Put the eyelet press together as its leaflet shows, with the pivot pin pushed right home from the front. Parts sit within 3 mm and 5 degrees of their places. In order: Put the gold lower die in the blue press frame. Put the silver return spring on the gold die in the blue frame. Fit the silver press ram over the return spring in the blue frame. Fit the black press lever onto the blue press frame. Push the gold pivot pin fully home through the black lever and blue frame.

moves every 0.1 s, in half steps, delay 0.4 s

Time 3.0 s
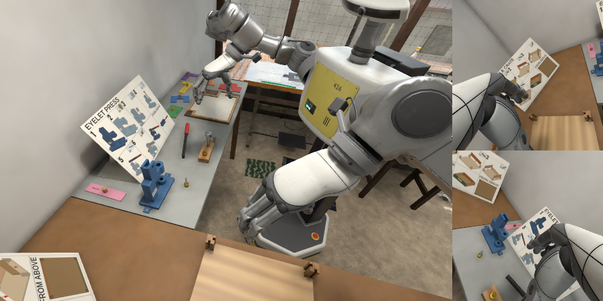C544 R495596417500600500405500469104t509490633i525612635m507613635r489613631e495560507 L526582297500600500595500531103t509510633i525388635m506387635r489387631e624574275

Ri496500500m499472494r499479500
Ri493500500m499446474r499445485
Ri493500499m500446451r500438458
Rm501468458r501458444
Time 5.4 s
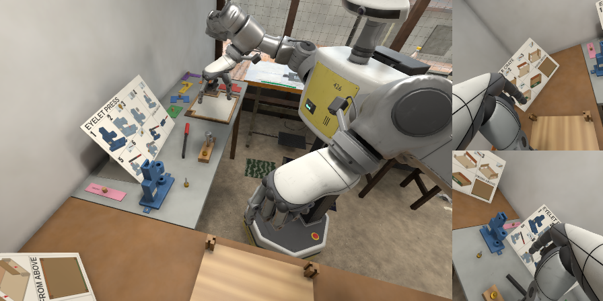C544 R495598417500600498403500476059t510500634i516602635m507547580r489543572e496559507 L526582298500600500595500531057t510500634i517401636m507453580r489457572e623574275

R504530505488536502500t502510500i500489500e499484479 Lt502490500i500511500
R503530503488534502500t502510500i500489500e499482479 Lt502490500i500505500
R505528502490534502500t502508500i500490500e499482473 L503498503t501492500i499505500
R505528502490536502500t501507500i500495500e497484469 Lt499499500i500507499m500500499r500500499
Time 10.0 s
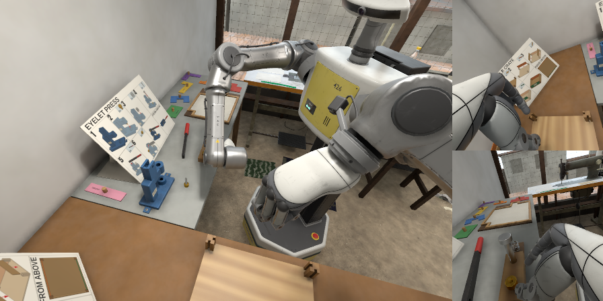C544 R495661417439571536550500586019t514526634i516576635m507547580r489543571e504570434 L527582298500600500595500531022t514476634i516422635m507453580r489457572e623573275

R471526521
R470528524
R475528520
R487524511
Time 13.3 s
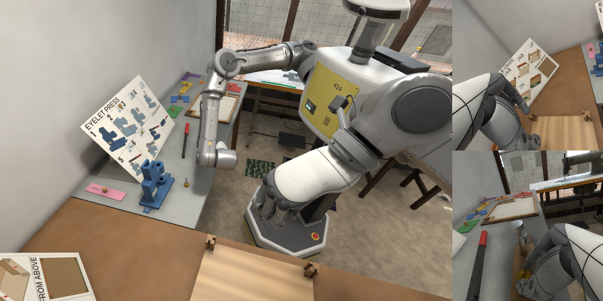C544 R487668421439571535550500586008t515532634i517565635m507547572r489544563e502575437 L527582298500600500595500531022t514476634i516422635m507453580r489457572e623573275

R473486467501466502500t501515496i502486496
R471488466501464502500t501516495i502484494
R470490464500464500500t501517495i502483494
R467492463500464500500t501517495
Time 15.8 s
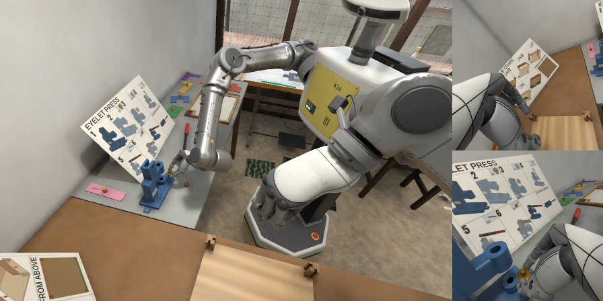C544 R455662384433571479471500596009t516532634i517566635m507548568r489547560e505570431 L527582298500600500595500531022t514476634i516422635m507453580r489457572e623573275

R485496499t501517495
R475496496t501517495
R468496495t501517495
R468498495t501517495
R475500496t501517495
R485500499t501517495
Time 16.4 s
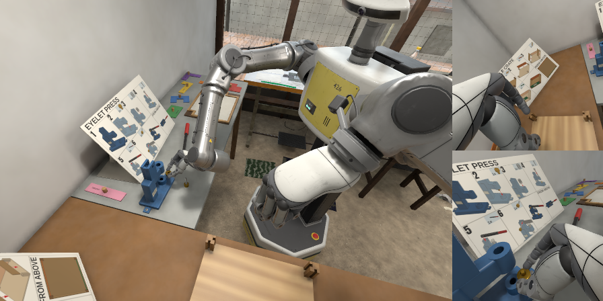C544 R453661384433571479471500596009t516532634i517566635m507548568r489547560e505571431 L527582298500600500595500531022t514476634i516422635m507453580r489457572e623573275

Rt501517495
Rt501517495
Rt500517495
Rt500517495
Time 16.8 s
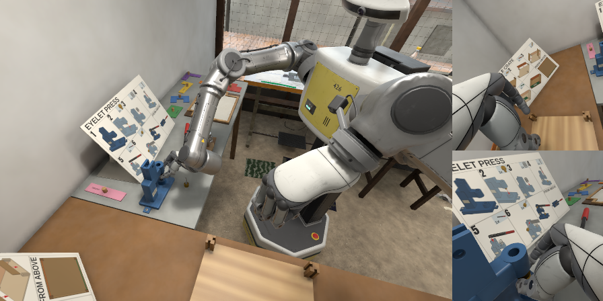C544 R447662382433571479471500596009t516532634i517566635m507548568r489547560e505573431 L527582298500600500595500531022t514476634i516422635m507453580r489457572e623573275

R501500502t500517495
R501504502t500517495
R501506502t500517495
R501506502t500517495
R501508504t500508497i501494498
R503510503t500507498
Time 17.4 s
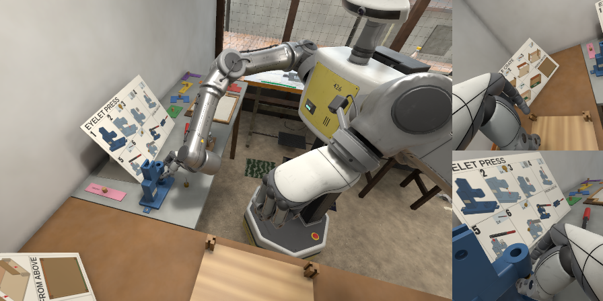C544 R446662382433571479471500596009t516532634i517566635m507548568r489547560e505574430 L527582298500600500595500531022t514476634i516422635m507453580r489457572e623573275

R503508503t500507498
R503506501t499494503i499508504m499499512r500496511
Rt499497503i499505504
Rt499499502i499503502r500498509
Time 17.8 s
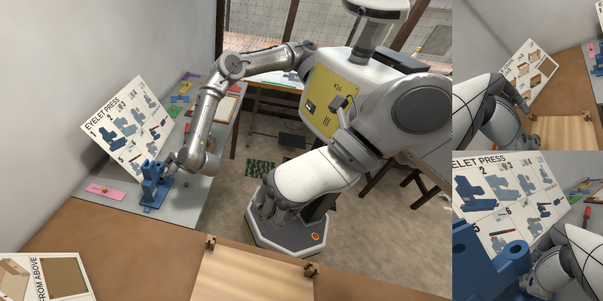C544 R446664382432571479471500596000t518543631i519555632m507548568r489547560e506576430 L527582298500600500595500531022t514476634i516422635m507453580r489457572e623573275

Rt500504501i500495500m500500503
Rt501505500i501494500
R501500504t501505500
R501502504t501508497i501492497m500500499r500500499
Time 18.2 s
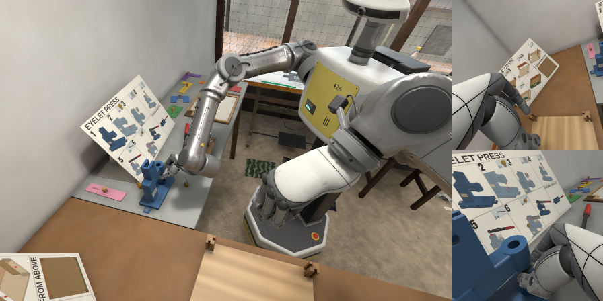C544 R446665382433571479471500596000t517539634i518561636m506547579r489543570e506577430 L527582298500600500595500531022t514476634i516422635m507453580r489457572e623573275

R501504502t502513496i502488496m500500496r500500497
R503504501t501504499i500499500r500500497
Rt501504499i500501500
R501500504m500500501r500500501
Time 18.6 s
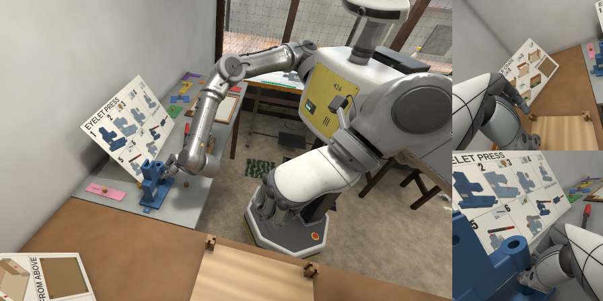C544 R446666382433571479471500596000t517543635i518556636m506547580r489544571e506577430 L527582298500600500595500531022t514476634i516422635m507453580r489457572e623573275

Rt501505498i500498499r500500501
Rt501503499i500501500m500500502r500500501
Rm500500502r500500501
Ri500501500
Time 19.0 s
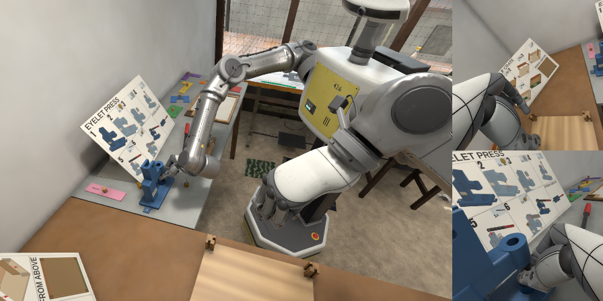C544 R446667382432571479471500596000t517543635i518555636m506547577r489544568e506578429 L527582298500600500595500531022t514476634i516422635m507453580r489457572e623573275

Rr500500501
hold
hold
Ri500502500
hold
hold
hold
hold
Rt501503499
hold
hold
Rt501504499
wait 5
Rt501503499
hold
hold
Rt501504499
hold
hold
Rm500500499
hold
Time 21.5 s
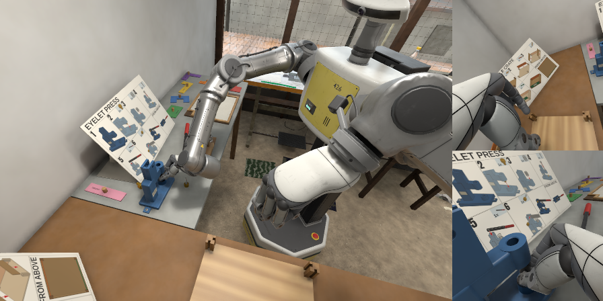C544 R446667382433571479471500596000t517541635i519554635m506547579r489544570e506578430 L527582298500600500595500531022t514476634i516422635m507453580r489457572e623573275

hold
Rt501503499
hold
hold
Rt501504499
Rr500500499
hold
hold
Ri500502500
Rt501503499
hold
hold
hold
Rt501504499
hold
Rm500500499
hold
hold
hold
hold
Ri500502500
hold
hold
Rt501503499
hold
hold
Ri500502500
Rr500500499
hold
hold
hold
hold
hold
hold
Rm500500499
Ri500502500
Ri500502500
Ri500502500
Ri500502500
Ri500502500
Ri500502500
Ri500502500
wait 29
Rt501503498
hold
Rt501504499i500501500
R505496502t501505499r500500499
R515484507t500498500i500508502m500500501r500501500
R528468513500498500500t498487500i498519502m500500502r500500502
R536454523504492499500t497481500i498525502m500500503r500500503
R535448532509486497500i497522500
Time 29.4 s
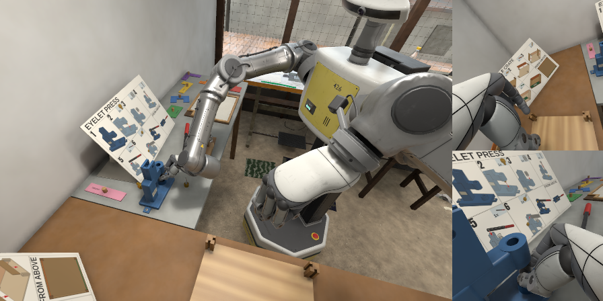C544 R446667382433571479471500596000t517541634i519554635m506547577r489543569e506578430 L527582298500600500595500531022t514476634i516422635m507453580r489457572e623573275

R520456537515478495500t499493500i499510499
R503468537516472492500i499502499
R493478539518470491500t500501500
R490482538518468491500
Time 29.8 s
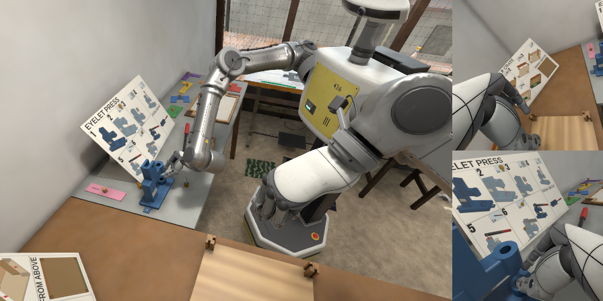C544 R451661384433571478468500595012t515530634i518570637m506547579r489544570e505570432 L527582298500600500595500531022t514476634i516422635m507453580r489457572e623573275

R488482536518468491500t500501500
R488482536519468493500t500501500
R488482538519468493500
R488482536519468493500
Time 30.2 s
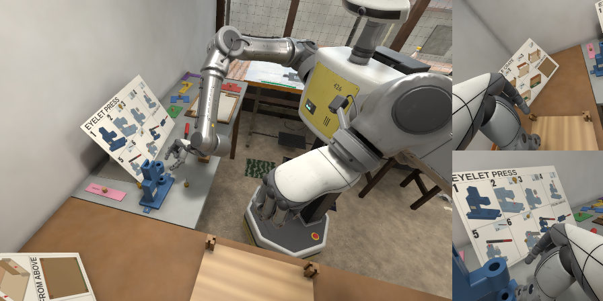C544 R453654391441577474451491587024t514523634i517579636m507547580r489544571e502558440 L527582298500600500595500531022t514476634i516422635m507453580r489457572e623573275

R488484536518468491500
R488484536518468491500
R488482536519468493500t500501500
R488482536519468493500e494480553
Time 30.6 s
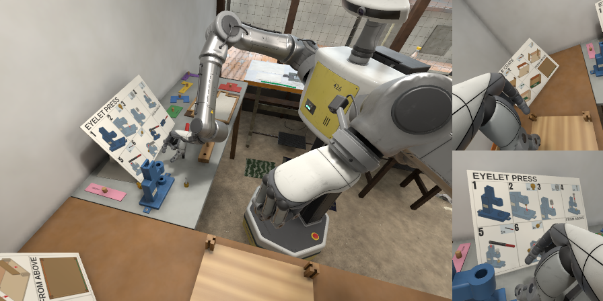C544 R451651399452583472431484570023t514524634i517579636m507547580r489544571e501549448 L527582298500600500595500531022t514476634i516422635m507453580r489457572e623573275

R488482536518468491500e492486565
R488484536518468491500e494486564
R488484536518468491500e494492566
R487484535517468494500e497492563
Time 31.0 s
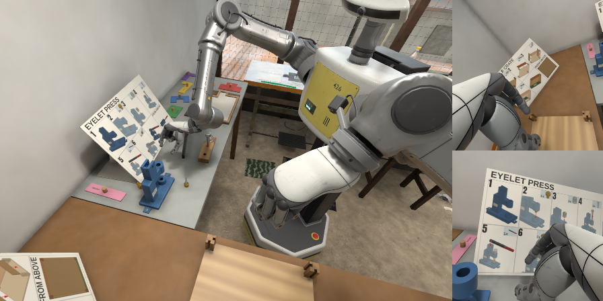C544 R448648407465590475414479546022t514525634i517579636m507547580r489544571e500541461 L527582298500600500595500531022t514476634i516422635m507453580r489457572e623573275

R487484535516466492500e500492559
R487484535518466491500e501494561
R487484535518468491500e498502560
R489484534516468492500e500504559
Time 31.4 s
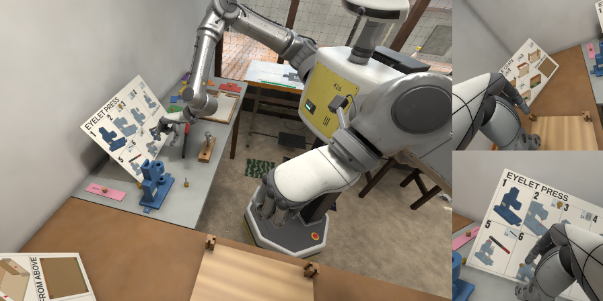C544 R446645414476595481405480522022t514525634i517579636m507547580r489544571e499538475 L527582298500600500595500531022t514476634i516422635m507453580r489457572e623574275

R489484534516468492500e503504554
R490484536519468493500e504506552
R487484535519468493500e503508548
R489486534516468492500e501514549
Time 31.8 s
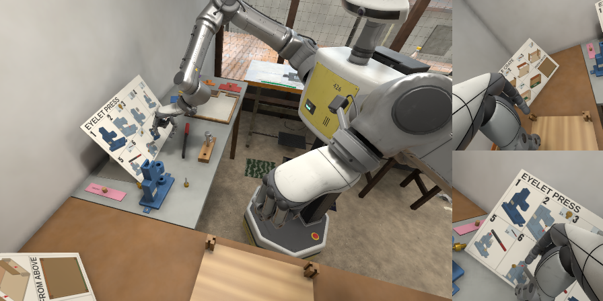C544 R443643420484598488401484499022t514525634i517579636m507547580r489544571e499537485 L527582298500600500595500531022t514476634i516422635m507453580r489457572e623574275

R490486531514470493500e501514538
R493488528512474493500
R495490521511480494500
R497494514508486497500
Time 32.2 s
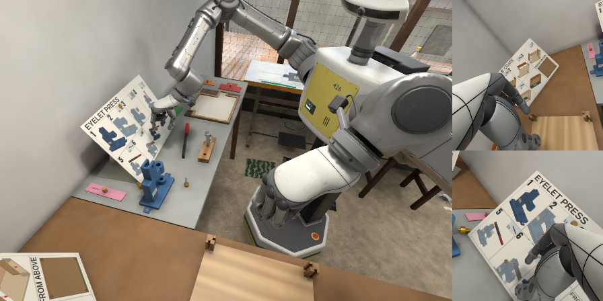C544 R441640427491600499404491474022t514525634i517579636m507547580r489544571e500537496 L527582298500600500595500531022t514476634i516422635m507453580r489457572e623574275

R499496509504492499500
hold
hold
hold
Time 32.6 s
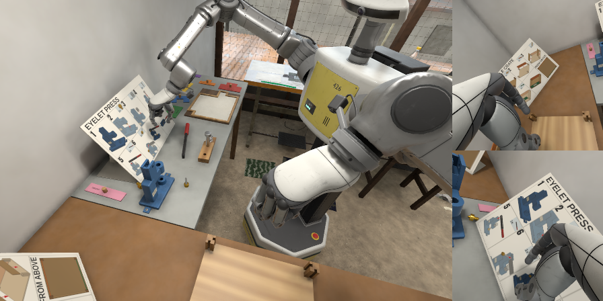C544 R439638433495600508410499456022t514525634i517579636m507547580r489544571e501538503 L527582298500600500595500531022t514476634i516422635m507453580r489457572e623573275

hold
hold
R503500501
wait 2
R503498501
B502499506
B506496520
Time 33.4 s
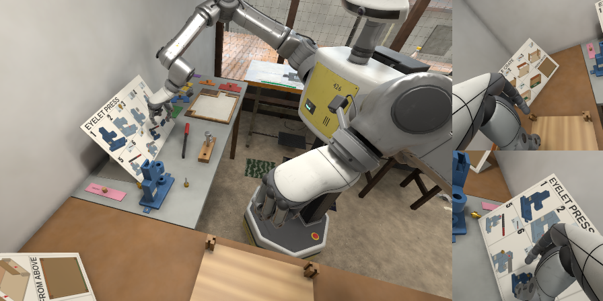C544 R439637434495599509412500453022t514525634i517579636m507547580r489544571e501539504 L527582298500600500595500531022t514476634i516422635m507453580r489457572e623573275

B511492538
B515490552
B518489559
B517489557
B514491548
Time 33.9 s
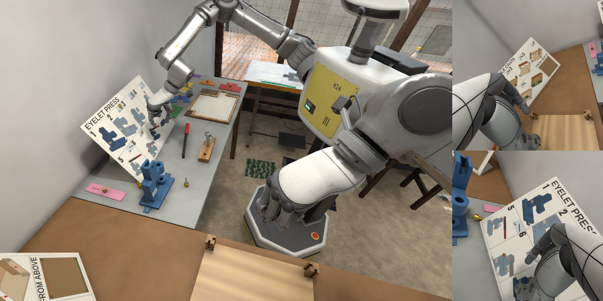C544 R437637427495599509414500449022t514525634i517579636m507547580r489544571e494539497 L530582295500600500594500534022t514476634i516422635m507453580r489457572e629574276

B509494531
B504498513
hold
hold
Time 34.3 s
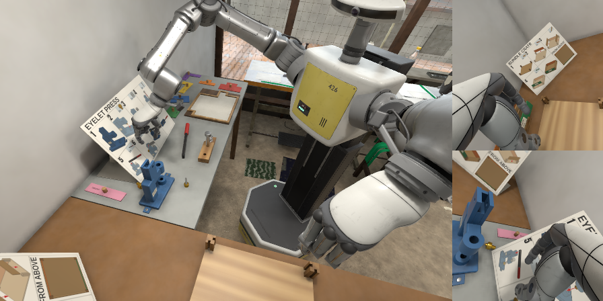C544 R432638401494599508422500437022t514525634i517579636m507547580r489544571e481539481 L544582284500600500588500548022t514476634i516422635m507453580r489457572e643574279

hold
hold
R495512491500494500500
R492524479501490502500
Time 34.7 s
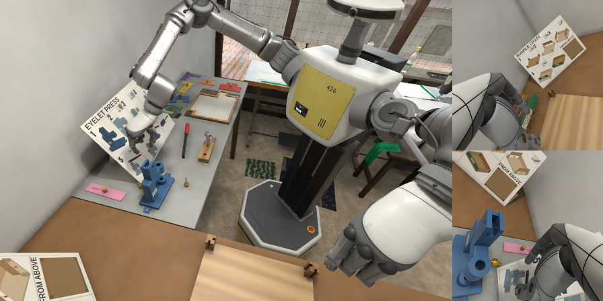C544 R432637391493599508426500433022t514525634i517579636m507547580r489544571e476539474 L550582281500600500585500553022t514476634i516422635m507453580r489457572e650573281

R488540466501484504500
R482550457502478506500
R481558458503478503500
R484558463501482504500
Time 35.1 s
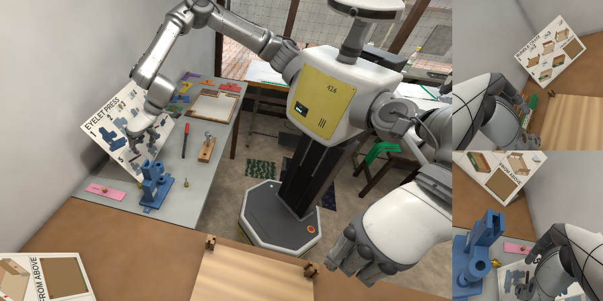C544 R431639390493599508427500431022t514525634i517579636m507547580r489544571e475541472 L550582280500600500585500553022t514476634i516422635m507453580r489457572e649574281

R490558472499486504500
R492556479499490503500
R496552489499494503500
R498548494
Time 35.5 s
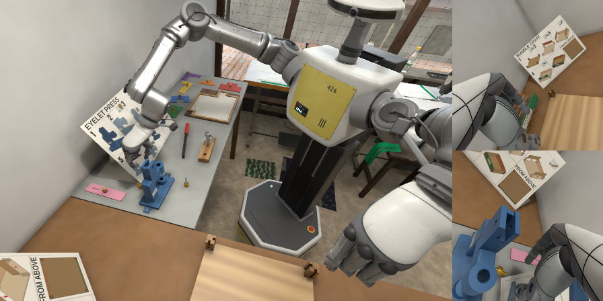C544 R428648382490599509437501423022t514525634i517579636m507547580r489544571e472550466 L550582280500600500585500553022t514476634i516422635m507453580r489457572e649573281

R499540496
R501534497500498500500
R501518502
hold
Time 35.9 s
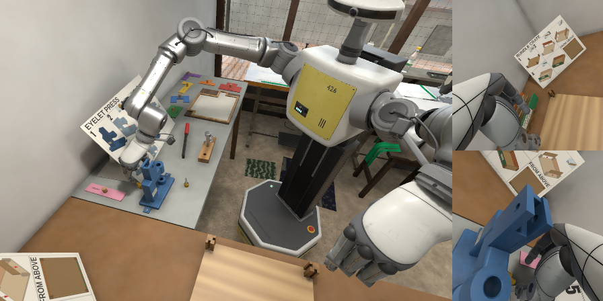C544 R426660377488599509443501418022t514525634i517579636m507547580r489544571e471561461 L550582280500600500585500553022t514476634i516422635m507453580r489457572e649573281

hold
hold
R503510503
R505520502498502501500e501512485
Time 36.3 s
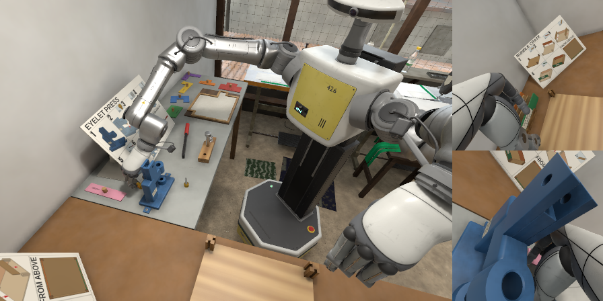C544 R426668376488599509444501417022t514525634i517579636m507547580r489544571e470566458 L550582280500600500585500552022t514476634i516422635m507453580r489457572e649573281

R505524502e502512482
R503520501
R503518503
R501516504
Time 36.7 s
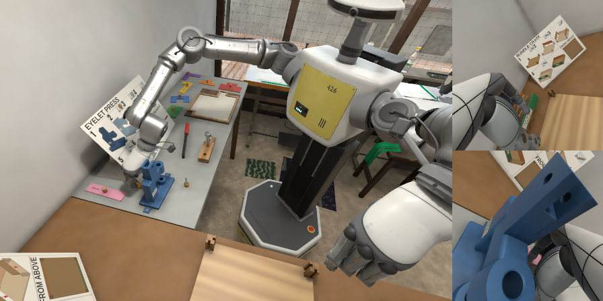C544 R426668376487599509444500417022t514525634i517579636m507547580r489544571e470567458 L550582280500600500585500553022t514476634i516422635m507453580r489457572e649573281

hold
hold
hold
R503498503
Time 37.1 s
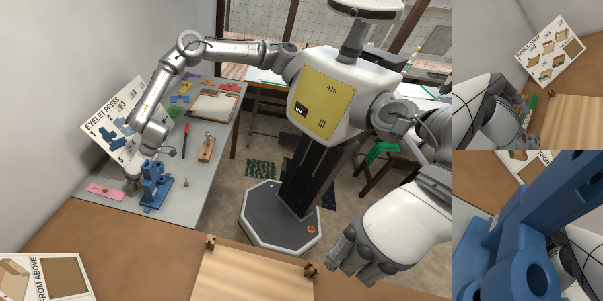C544 R426674376487599508443500418022t514525634i517579636m507547580r489544571e470569455 L550582280500600500585500552022t514476634i516422635m507453580r489457572e649574281

Rt500501500i499497499
Rt501504500i500494499
Ri500495500
Rt501504500
Rt501504500i500497500
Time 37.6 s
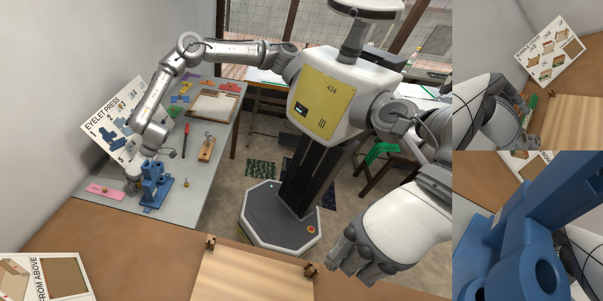C544 R426675376487599508443500418021t514525634i516579636m507547580r489544571e470569455 L550582280500600500585500552022t514476634i516422635m507453580r489457572e649574281

Ri500496500
Rt501503500i500496500
Rt500503500i500496500
Rt500504500i500495500
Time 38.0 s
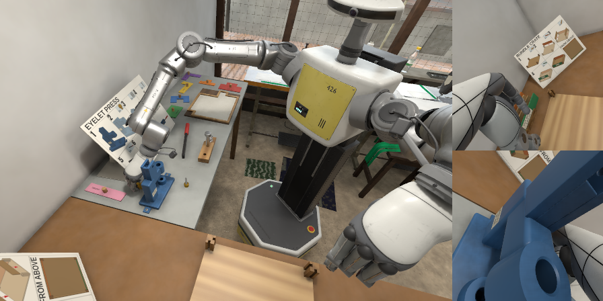C544 R426675376487599509443500418015t515530634i517574636m507547580r489544571e470569455 L550582280500600500585500553022t514476634i516422635m507453580r489457572e649574281

Rt500500499i500499499
Rt501506498i501492497m500500499r500500499
Rt502513496i502486495m500500497r500500497
Rt503517495i502483494
